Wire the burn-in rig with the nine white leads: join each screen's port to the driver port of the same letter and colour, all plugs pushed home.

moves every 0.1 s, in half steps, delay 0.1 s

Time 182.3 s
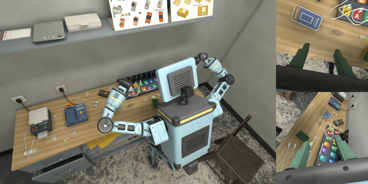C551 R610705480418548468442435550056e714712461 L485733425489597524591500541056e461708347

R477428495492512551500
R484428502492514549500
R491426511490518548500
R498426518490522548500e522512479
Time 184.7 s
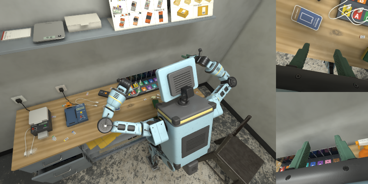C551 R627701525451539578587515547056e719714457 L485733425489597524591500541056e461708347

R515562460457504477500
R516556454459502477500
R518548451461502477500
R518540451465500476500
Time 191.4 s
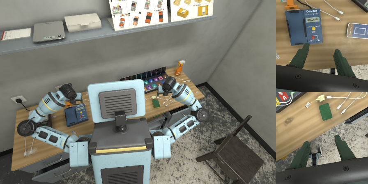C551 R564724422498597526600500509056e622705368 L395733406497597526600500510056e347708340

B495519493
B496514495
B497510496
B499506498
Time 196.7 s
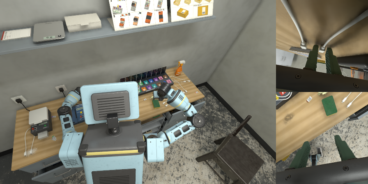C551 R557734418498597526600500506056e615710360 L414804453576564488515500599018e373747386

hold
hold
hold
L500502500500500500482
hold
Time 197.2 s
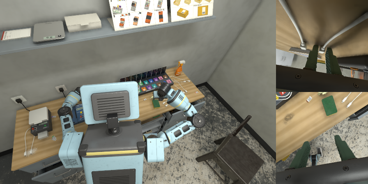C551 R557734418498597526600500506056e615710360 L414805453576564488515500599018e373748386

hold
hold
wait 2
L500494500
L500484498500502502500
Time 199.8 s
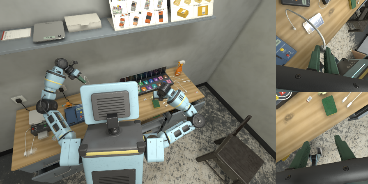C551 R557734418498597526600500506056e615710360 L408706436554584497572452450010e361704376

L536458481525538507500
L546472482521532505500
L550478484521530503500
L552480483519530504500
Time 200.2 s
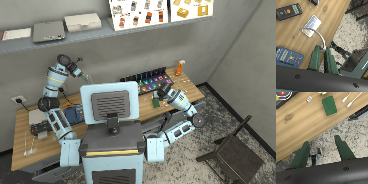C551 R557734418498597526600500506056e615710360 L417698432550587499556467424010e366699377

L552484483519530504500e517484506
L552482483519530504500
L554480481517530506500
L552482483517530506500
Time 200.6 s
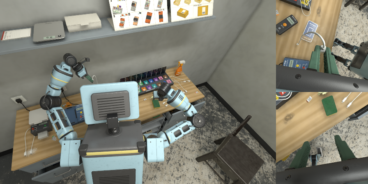C551 R557734418498597526600500506056e615710360 L428694428547588500538480409010e370696379

L552482483517530504500
L552482483517528504500
L546484484515526504500
L539486487513522504500
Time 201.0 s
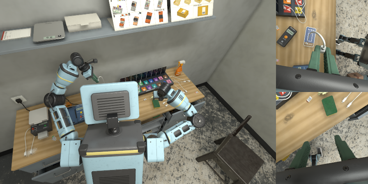C551 R557734418498597526600500506056e615710360 L440690425544590502517494402010e376693382

L527490493508516503500
L518494496506510501500
L508498497
L502500498500502500500
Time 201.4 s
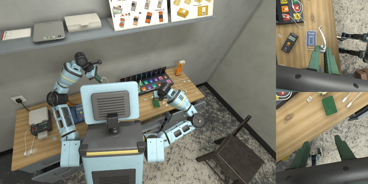C551 R557734418498597526600500506056e615710360 L445688423542591503506500400010e381691383

hold
L500500502500500500500
hold
B500499500
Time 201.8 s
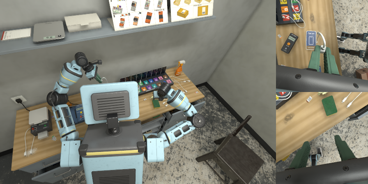C551 R557734418498597526600500506056e615710360 L445688423542591502506500400010e381691383

B501497501
B502494501
B502492501
B503490501
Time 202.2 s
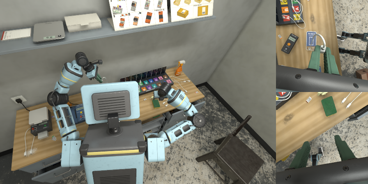C551 R558734418498597526600500507056e616710360 L447688423542591503506500400010e382691383

B503488502
B504486503
B504484503
B505482503
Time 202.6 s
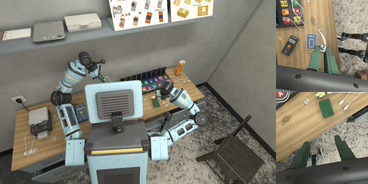C551 R563734421498597526600500507056e621710363 L451688425542591503507500400010e387691385

B506480503
B506478503
B507476504
B507474504
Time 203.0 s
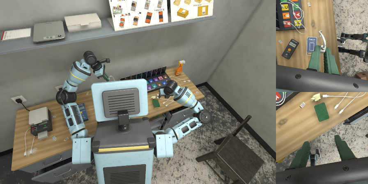C551 R571734425498597526600500508056e629710367 L459688428542591503508500400010e394691387

B508472504
B508471505
B509470505
B509468505
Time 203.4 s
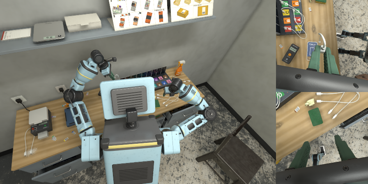C551 R581734430497597526600500510056e640710373 L469688432542591504509500400010e405691390

L500500500 B509467505
B509466506
B510465506
B510464506
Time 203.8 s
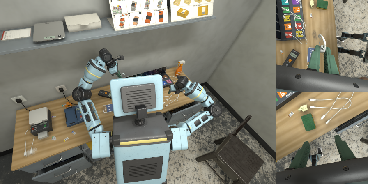C551 R594734437497597526599500511056e653710381 L482688437542591505511500401010e418691393

B511463506
B511462506
B511461506
B511461506
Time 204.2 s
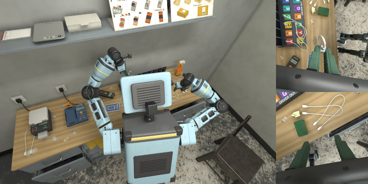C551 R607734445497597526599500513056e667710390 L495688443542591505513500401010e432691398

B511460506
B511460507
B511460507
B511460506
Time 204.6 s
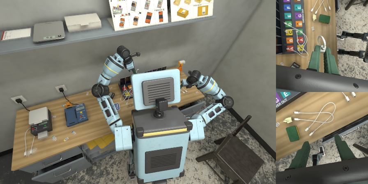C551 R622734454496597526599500515056e683710400 L510688449542591506515500401010e447691403

B511460506
B512460507
B512461507
B511461506
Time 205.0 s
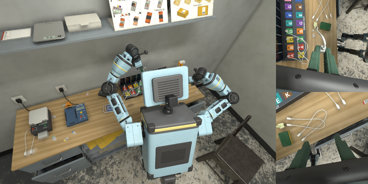C551 R636734463495597526599500517056e698710410 L524688456541591507517500401010e463691409

B510462506
B510462506
B510464506
B510465506
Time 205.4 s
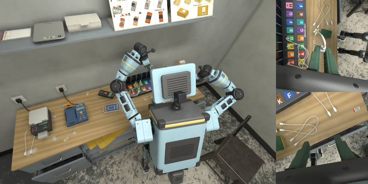C551 R650734471495597526598500519056e713710420 L538688462541591508518500402010e477691414

B510465506
B510466505
B509468505
B509469505
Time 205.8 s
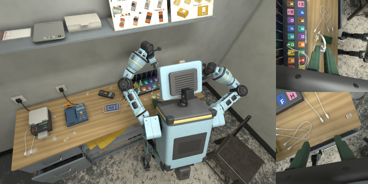C551 R662734480495597525598500521056e726710429 L550688469541591508520500402010e490691420

B508471505
B508473504
B507474504
B507475504
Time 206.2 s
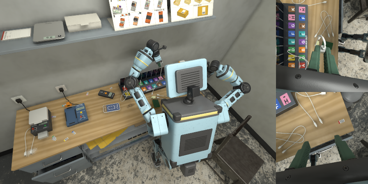C551 R671734487494597525598500522056e736710437 L560688474541591509521500402010e501691424

B506477504
B506479503
B505481503
B505484503
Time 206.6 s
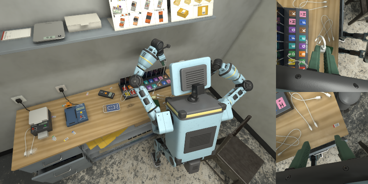C551 R679734492494597525597500523056e745710444 L568688478541591509522500403010e510691428

B504486502
B503488502
B503489502
B502491501
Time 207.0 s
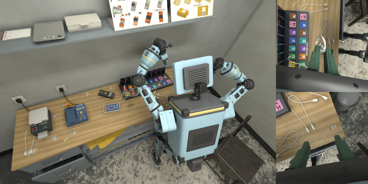C551 R683734495494597525597500524056e750710448 L572688481541591510523500403010e515691430

B502494501
B501497501
hold
hold
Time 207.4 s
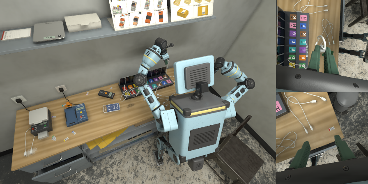C551 R685734497494597525597500524056e752710450 L574688482541591510523500403010e518691431

hold
hold
hold
R489504495500496500500 L512494499e505488495
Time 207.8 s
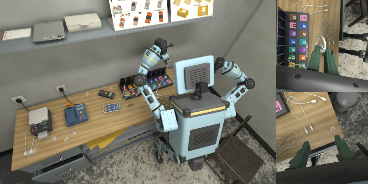C551 R685734497494597525597500524056e752710450 L574688482541591510523500403010e518691431

R477508491500494502503 L524488497e511476493
R460514483502488504500 L534482496e520472498
R443518477505482505503 L538480495
R426524471505478505500 L534482496500498498500
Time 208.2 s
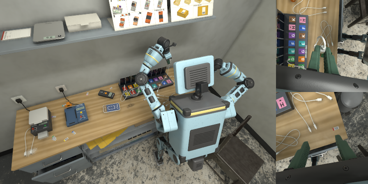C551 R678736494490596526595501531062e751709451 L580685481541591510523500403010e520687431

R413530466505476505503 L526486499
R407532463505474507500 L514492498
R409530463507472507500e460488535 L504498500
R409530463507472507500e456484536
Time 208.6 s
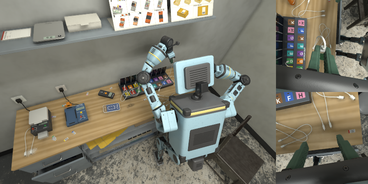C551 R660742487481594527588504548065e745708458 L584683480541591510524500403010e524684432

R406530461507474507505
R409532463509474507500
R407530463511474507503
R409530463509474507500
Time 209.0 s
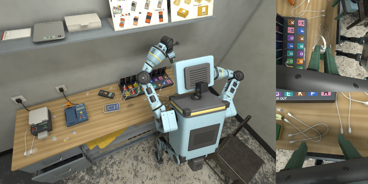C551 R639749479471591528576504565073e734706467 L584683480541590510524500403010e524684432

R411530463509474507500e426496539
R421526467511478507500e434496532
R436522474509482505503e439502526
R455516481506488503500e456502518
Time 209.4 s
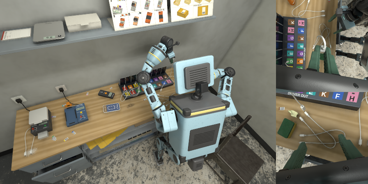C551 R621756472462588529563501578076e718705476 L584683481541591510524500403010e524684432

R470508490504492503500
R485504494
hold
hold
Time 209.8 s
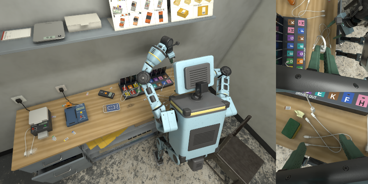C551 R615757469459587530559500581076e711705479 L584683480541590510524500403010e524684432

hold
hold
hold
hold
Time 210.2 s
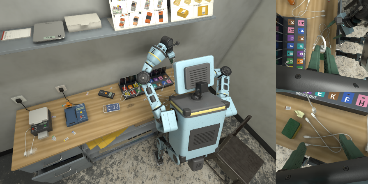C551 R615757470459587529559500581076e711706479 L584683480541590510524500403010e524684432

hold
hold
hold
hold
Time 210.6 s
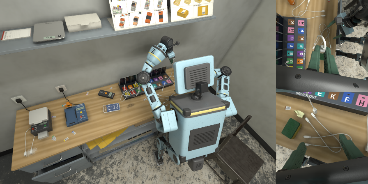C551 R615757470459587529559500581076e711706479 L584683480541590510524500403010e524684432

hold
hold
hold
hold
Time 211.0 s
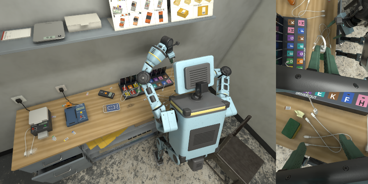C551 R615757470459587529559500581076e711706479 L584683480541590510524500403010e524684432

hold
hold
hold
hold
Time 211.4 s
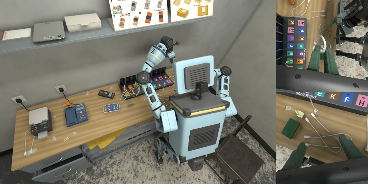C551 R615757470459587529559500581076e711706479 L584683480541590510524500403010e524684432

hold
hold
R496506502500496500500
R493512507500490500500
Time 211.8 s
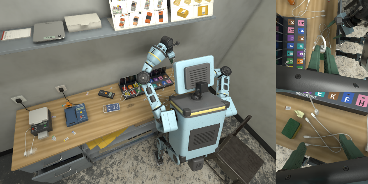C551 R615757470459586529559500581076e711706479 L584683480541590510524500403010e524684432

R486520516498484502500
R480526521499480504497
R477532523499476504500
R475536525501474506500
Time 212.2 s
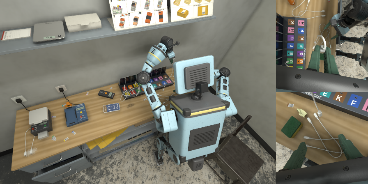C551 R612762473454586523547502588073e712710480 L584683481541590510524500403010e524684432

R473536526501472506500
R473536526501472508497
R473536526501472508500
R475536527501474508500e499530504
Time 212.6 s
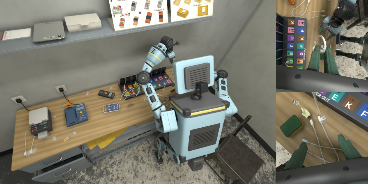C551 R606770479447584512527504596070e712719481 L584683480541590510524500403010e524684432

R475532525503476510500e494524503
R478530521503478510500
R484520514503484506500
R491516509500490504497
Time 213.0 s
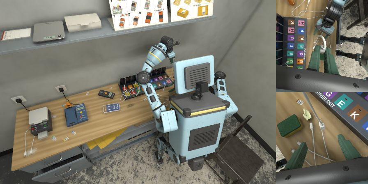C551 R601777484440580503510503599070e711725482 L584683480541590510524500403010e524684431

R495504505500494502497
hold
hold
R500500500
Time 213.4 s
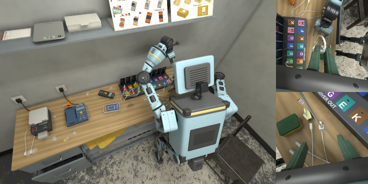C551 R600778484439580501506503600067e710727482 L584683480541590510524500403010e524684432

hold
hold
R496506500500500500495
R490514501500500498482
R482522502498500496500
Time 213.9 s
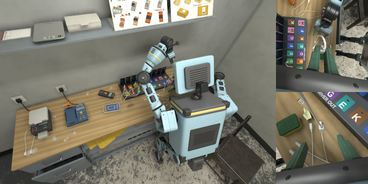C551 R600779484439580501506503600062e710727482 L584683480541590510524500403010e524684432

R478528503498500496489
R476524503498500496500
R476518503500500496492
R476510503
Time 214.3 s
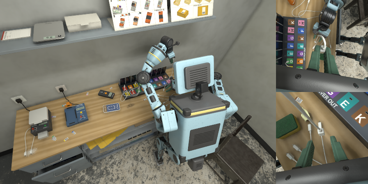C551 R595784485442581500506505600038e704729484 L584683481541591510524500403010e524684432

R476504503500500500496
R482500500
R490500499
R496500500
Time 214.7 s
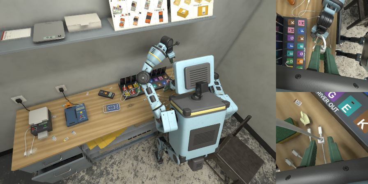C551 R590785486442582499506505600026e699730485 L584683481541590510524500403010e524684432

hold
hold
R500500500500500500492
hold
hold
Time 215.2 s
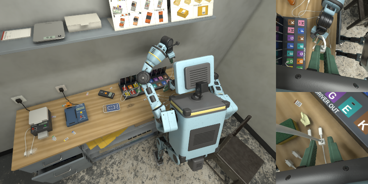C551 R590785486442582500506505600025e698730485 L584683480541590510524500403010e524684432

hold
R500500500500500500482
hold
hold
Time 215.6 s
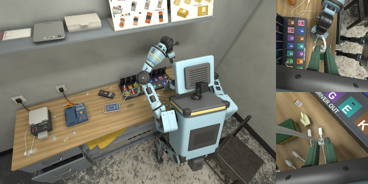C551 R590785486442582500506505600013e698730485 L584683480541590510524500403010e524684432

hold
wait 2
R502496514500506498500 L499504504
R506490530500512496500e498482500 L497508510
R511480553499522494500 L497516521500498500500
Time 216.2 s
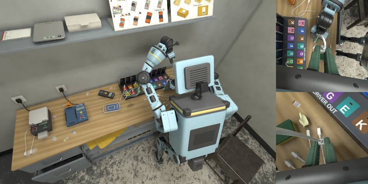C551 R590785488443582501509505599013e698730485 L584683481541591510524500403010e524684432

R517472574499532492500 L495522527
R522466596499544490500 L492528535500496500500
R522462608501550490500e488462499 L491530541
R514464613503552494500e474464501 L491534543500496502500
